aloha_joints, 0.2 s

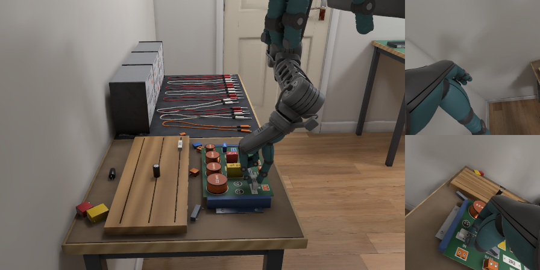R joints -9 22 -57 115 -32 -82 89, 305 -52 54, 6 12 -99, 91 -42 1, 1, tips 15 35 124, 16 57 125, 7 45 64, -10 42 56. L joints 49 60 -30 135 58 -100 53, 449 242 459, 0 0 -100, -100 0 0, 96, tips 15 12 123, 21 -106 124, 4 -106 125, -13 -107 122. Torso joints 483. Base. Camera 702 497 514, -38 -81 -45, -90 43 -1
[0.852, 1.047, -0.516, 2.362, 1.020, -1.751, 0.931, 1.00, 0.015, 0.012, 0.123, 0.021, -0.106, 0.124, 0.004, -0.106, 0.125, -0.013, -0.107, 0.122, -0.150, 0.386, -0.989, 2.006, -0.563, -1.428, 1.559, 0.01, 0.015, 0.035, 0.124, 0.016, 0.057, 0.125, 0.007, 0.045, 0.064, -0.010, 0.042, 0.056, 0.483, 0.000, 0.000, 0.000]

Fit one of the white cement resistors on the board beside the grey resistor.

[0.852, 1.047, -0.516, 2.362, 1.020, -1.751, 0.932, 1.00, 0.015, 0.012, 0.123, 0.021, -0.106, 0.124, 0.004, -0.106, 0.125, -0.013, -0.107, 0.122, -0.149, 0.383, -0.989, 1.998, -0.565, -1.426, 1.560, 0.00, 0.016, 0.048, 0.120, 0.018, 0.045, 0.120, 0.007, 0.045, 0.063, -0.010, 0.042, 0.056, 0.483, 0.000, 0.000, 0.000]
